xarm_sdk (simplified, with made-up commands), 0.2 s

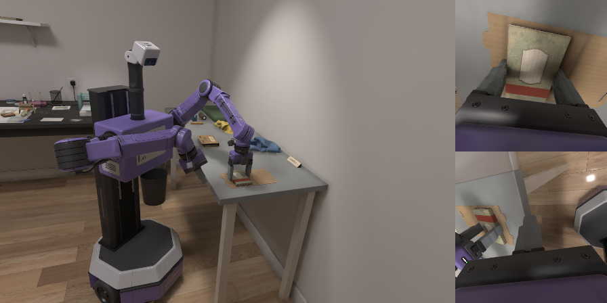R 460 -73 53, 32 35 -88, -60 -65 -47, 0. L 542 103 15, 1 -1 -100, 67 74 0, 75. Base. Camera 923 -870 569, -39 84 -39, 89 45 9
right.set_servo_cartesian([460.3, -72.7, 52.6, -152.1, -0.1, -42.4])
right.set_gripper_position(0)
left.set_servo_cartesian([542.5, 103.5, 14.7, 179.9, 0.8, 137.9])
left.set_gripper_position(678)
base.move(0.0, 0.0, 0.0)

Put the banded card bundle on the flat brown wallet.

right.set_servo_cartesian([460.9, -72.9, 52.9, -152.1, 0.0, -42.4])
left.set_servo_cartesian([503.5, 62.0, 11.6, 180.4, 0.2, 137.8])
left.set_gripper_position(597)
base.move(-0.4, 0.0, 0.0)
